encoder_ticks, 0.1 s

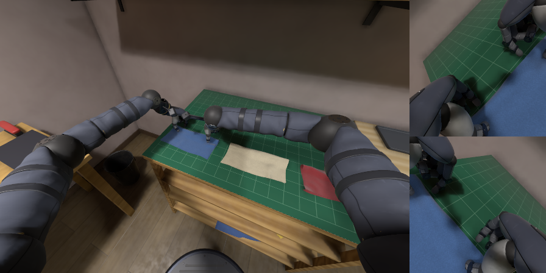R joints 84 18 -96 86 49 -72 85, 621 -18 815, -1 6 -100, 99 -12 -2, 20, tips 15 23 124, 15 72 125, 7 44 74, -10 40 66, -21 40 59. L joints 74 28 -75 64 83 -55 -10, 684 120 815, -5 -2 -100, -73 68 2, 17, tips 15 -26 124, 15 -71 125, 6 -44 73, -10 -40 65, -21 -39 59. Torso joints 591. Base. Head 0 45. Camera 131 0 1305, 71 0 -71, 0 -100 0
3005,2256,955,3027,2610,1228,3013,20,15,23,124,15,72,125,7,44,74,-10,40,66,-21,40,59,2891,2370,1192,2780,2996,1421,1929,17,15,-26,124,15,-71,125,6,-44,73,-10,-40,65,-21,-39,59,591,0,0,2048,2049,2561

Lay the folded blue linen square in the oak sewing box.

3003,2256,953,3030,2608,1227,3016,9,16,33,122,17,63,124,7,44,71,-10,40,63,-21,40,57,2888,2372,1192,2780,2997,1422,1926,0,16,-39,121,17,-56,122,6,-44,70,-10,-40,62,-21,-39,56,591,0,0,2048,2050,2561
